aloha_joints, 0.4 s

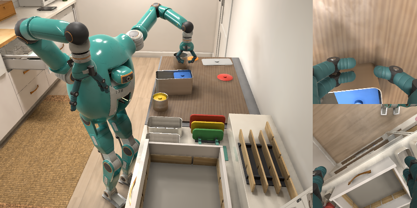R joints 2 146 9 81 -34 93 93, 385 -420 1239, 0 0 -100, 0 100 0, 126, tips 0 -75 146, 12 74 147, -12 74 147. L joints 89 125 -84 127 -73 79 46, 272 463 1008, 0 -1 -100, 90 44 -1, 26, tips 0 22 130, 12 -21 131, -12 -21 131. Torso joints 473. Base. Camera 1060 -914 1731, -50 67 -55, 81 59 -3
[1.559, 2.183, -1.458, 2.210, -1.277, 1.371, 0.796, 0.21, 0.000, 0.022, 0.130, 0.012, -0.021, 0.131, -0.012, -0.021, 0.131, 0.029, 2.554, 0.156, 1.411, -0.601, 1.627, 1.618, 1.00, 0.000, -0.075, 0.146, 0.012, 0.074, 0.147, -0.012, 0.074, 0.147, 0.473, 0.000, 0.000, 0.000]

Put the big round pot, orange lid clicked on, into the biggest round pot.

[1.537, 2.322, -1.581, 2.025, -1.276, 1.344, 0.289, 0.21, 0.000, 0.022, 0.129, 0.012, -0.022, 0.131, -0.012, -0.021, 0.130, 0.032, 2.554, 0.155, 1.411, -0.602, 1.628, 1.619, 1.00, 0.000, -0.075, 0.146, 0.012, 0.074, 0.147, -0.012, 0.074, 0.147, 0.473, 0.000, 0.000, 0.000]
